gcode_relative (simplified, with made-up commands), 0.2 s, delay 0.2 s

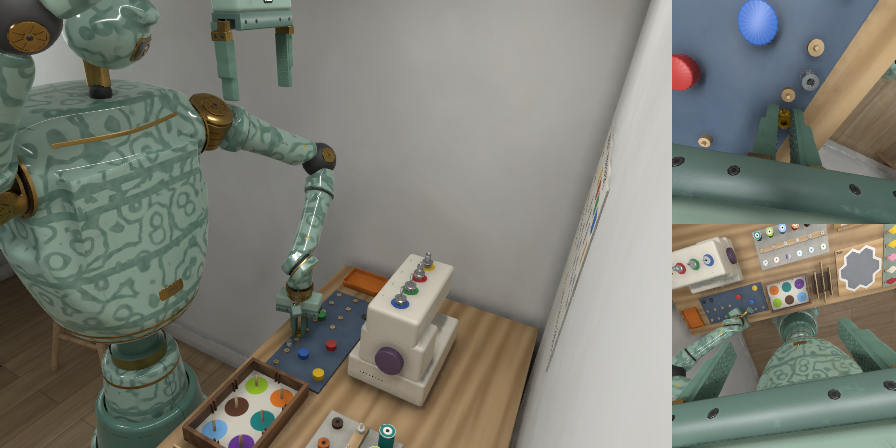R 381 11 712, 6 0 -100, 0 -100 0, 110. L 273 279 20, 0 -1 -100, -96 -27 0, 13. Base. Camera 801 -520 847, -42 78 -46, 87 50 4

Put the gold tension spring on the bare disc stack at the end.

T2 G91 G1 X3.7 Y0.2 Z31.5 A0.0 B0.0 C0.5 S9.6
